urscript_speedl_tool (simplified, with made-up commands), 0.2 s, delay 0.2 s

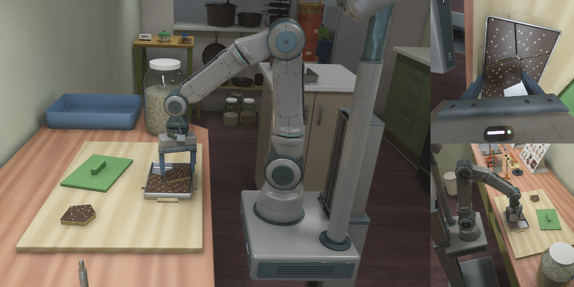R -98 588 1079, 0 100 1, -96 0 -29, 84. Base. Camera 649, 1 41 91, 100 -3 0

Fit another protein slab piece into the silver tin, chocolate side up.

speedl(in_tool([0.002, -0.002, 0.006, 0.00, 0.00, 0.00]), a=5)
rq_move(66)
set_base([0.000, 0.000, 0.00])
